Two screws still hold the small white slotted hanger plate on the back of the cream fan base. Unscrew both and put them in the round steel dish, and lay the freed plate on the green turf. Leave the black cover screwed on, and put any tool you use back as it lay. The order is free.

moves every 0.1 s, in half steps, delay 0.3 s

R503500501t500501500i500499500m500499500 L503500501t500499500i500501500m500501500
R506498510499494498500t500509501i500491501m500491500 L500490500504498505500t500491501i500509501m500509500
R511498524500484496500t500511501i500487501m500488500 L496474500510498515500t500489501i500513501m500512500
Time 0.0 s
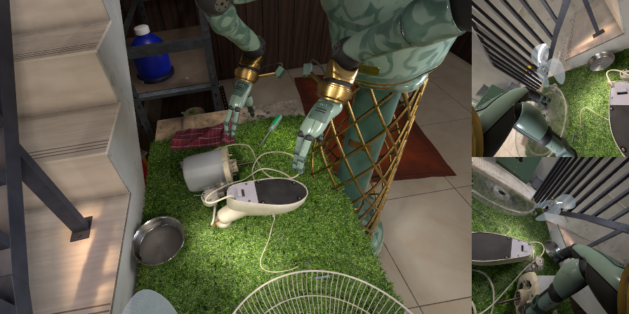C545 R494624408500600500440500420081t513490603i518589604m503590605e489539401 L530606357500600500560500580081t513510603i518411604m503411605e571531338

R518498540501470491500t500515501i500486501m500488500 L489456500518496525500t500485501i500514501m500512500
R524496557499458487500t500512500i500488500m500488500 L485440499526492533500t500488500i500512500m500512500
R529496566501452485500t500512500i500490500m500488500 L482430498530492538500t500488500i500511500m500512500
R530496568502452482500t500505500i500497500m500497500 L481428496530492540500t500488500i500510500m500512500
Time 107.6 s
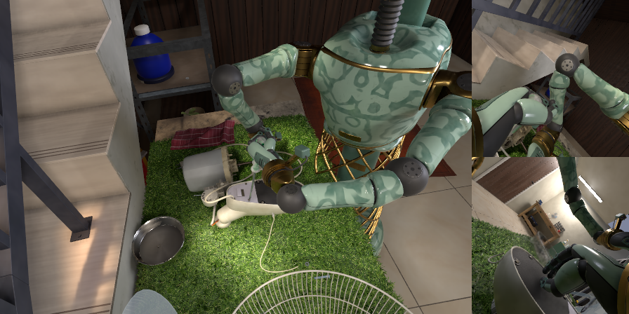C545 R519661378507586449541452423006t513531602i518550605m504550605e489586401 L511613382535513593593505464000t530443588i516468554m505468551e571607339

hold
Rt498476503 L498506501499502498500
hold
Rt498475503
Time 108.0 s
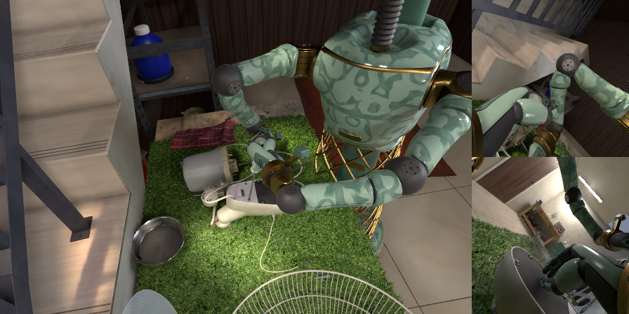C545 R519661378507586449542452423005t513532603i518550605m504550605e489586401 L511613382535514593593506464000t530443588i516468554m505468551e571607339

L498506501
hold
Rt498474503
L498502501
L500498500
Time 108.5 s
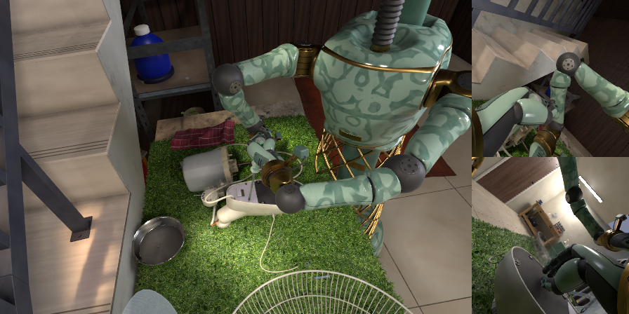C545 R519661378507586449542452423005t513532603i518550605m504550605e489586401 L511613382536515592593505463000t530443588i516468554m505468551e570607340

Rt498473503 L500498500
hold
hold
R498512501t497472502 L501502502
L499504503
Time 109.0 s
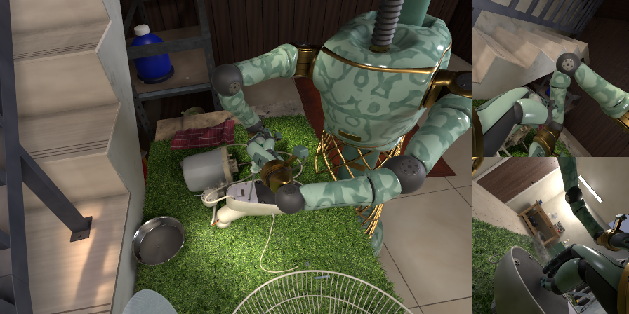C545 R518661378507586450541452423005t513532603i518550605m504550605e489586401 L511613382536513592593505463000t530443588i516468554m505468551e570607339

Rt497472502 L499504503
L501504502
hold
hold
Rt498474503 L498504501
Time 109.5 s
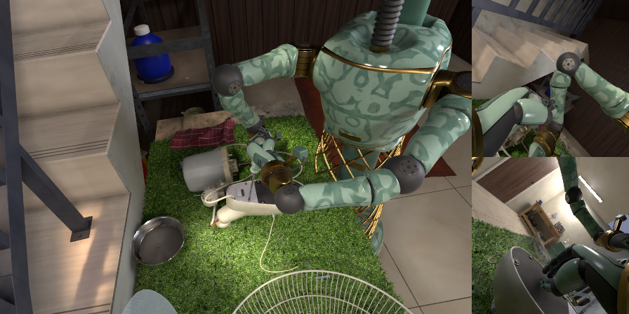C545 R519661378507586450541452423006t513531603i518550605m504550605e489586401 L511613382536513592593505463000t530443588i516468554m505468551e570607339

Rt498475503
hold
Rt498476503
L499504503e501510504
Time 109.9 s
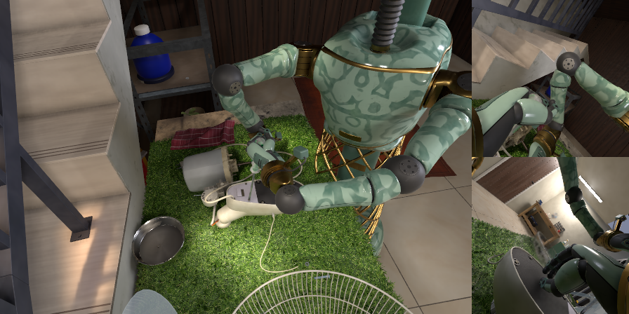C545 R519661378507586449542452423007t513531603i518550605m504550605e489586401 L511614382536514592593505463000t530443588i516468554m505468551e570607340

Rt498477503 Le503520507
hold
Le497516510
Rt499478504 L500508500502500499500
L498512501504494500500
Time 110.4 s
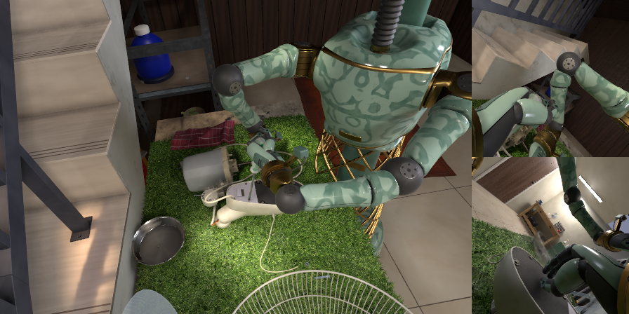C545 R519661378507586449541452423006t513531603i518550605m504550605e489586401 L511614382536514592593505463000t530443588i516468554m505468551e570609340

Rt499479504 L490510506506474500500
L481510507511450500500
Rt499478503 L474510506515430501500e581566476
Rt499477503 L467510502519418499500e576568492
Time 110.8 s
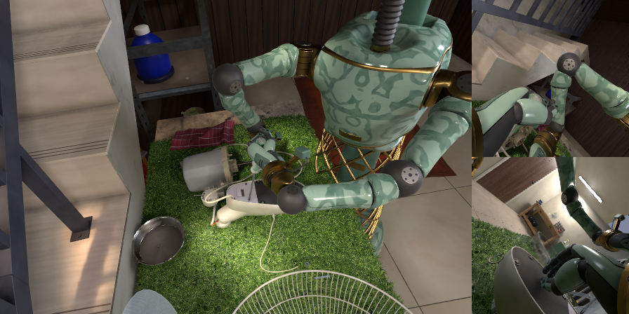C545 R519661378506586449542452423005t513532603i518550605m504550605e489586401 L510614383527513595596507472000t530443588i516468554m505468551e573613339

L467506498520422501500e555536492
R494514500t500477503 L473504497519436504500
Rt500476503 L478502498519446504500e492436469
L482504492519448504500e475440484
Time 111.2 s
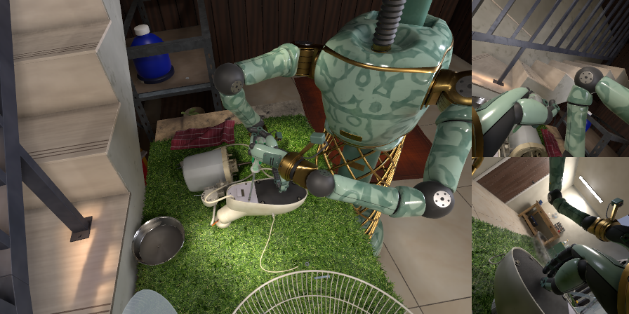C545 R519661378506586449542452423006t512532603i518550605m504550605e489586401 L503613384472505596596510527000t530443588i516469553m505468551e588622334

Rt500475503 L475504486518436502500e461476511
L471504481520420503500
Rt499474503 L471506475520406503500
L473508468522398502500
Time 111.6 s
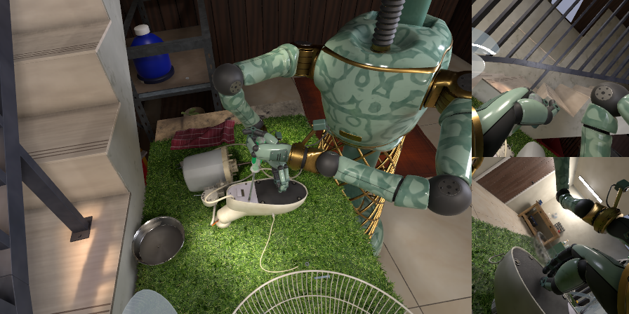C545 R519661378506586449542452423005t512532603i518550605m504550605e489586401 L497611381434494575575509566000t530443588i516469553m505468551e583610330

L484508470521404505500
Rt500473502 L491510471519422504500
L494508479514446503500
L498504490508474503500
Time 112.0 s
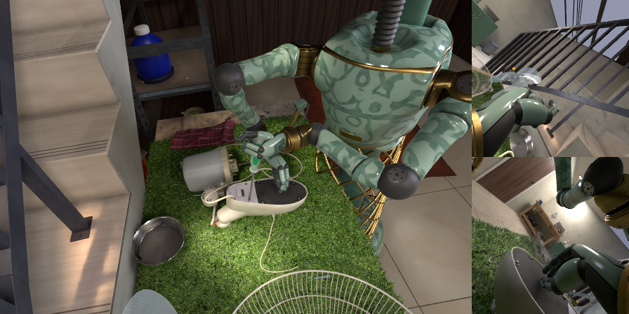C545 R519661378506586449542452423005t512532604i518550605m504550605e489586401 L492610374402486513513499599000t530443588i516469553m505468551e568619349

R496514500t499472503 L502502499501502504500
L505504507497532503500
Rt499473503 L506504521490560502500
L509506529485584499500
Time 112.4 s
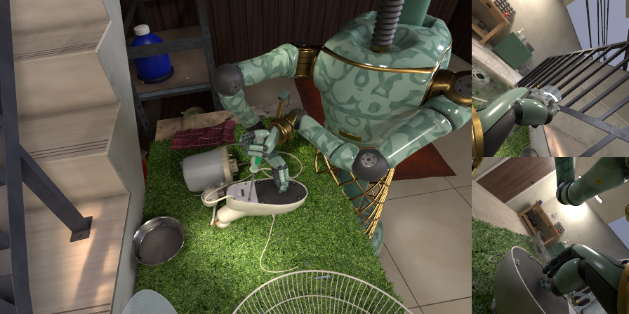C545 R518661378507586449541451423005t513532602i518550605m504550605e489586401 L491609370401485491492494600000t530443588i516469553m505468551e564620356

R498512501 L515506528484598498500
L522508528483598496500
L526506524484590498500
Rt499475503 L523506515488572496500
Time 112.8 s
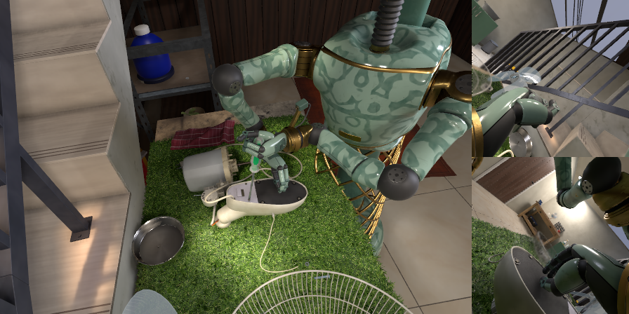C545 R518661378507586449541452423006t513531602i518550605m504550605e489586401 L494610378413488548548504588000t530443588i516468554m505468551e576613336

Rt499476504 L517506511490554495500e539532491
Rt499477504 L515504511490544497500
L515508505490540497500e520598542
Rt499477503 L515512499490544495500e499570543
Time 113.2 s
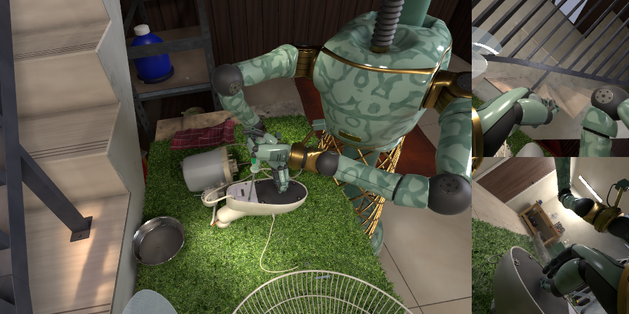C545 R519661378507586450541452423006t513531603i518550605m504550605e489586401 L500611382451496587587509549000t530443588i516468554m505468551e587611329

L523510498490564495500e467512526
Rt499477503 L528510500488582496500e436466516
L525508497489580498500e421446522
R494514502 L518506495490566497500
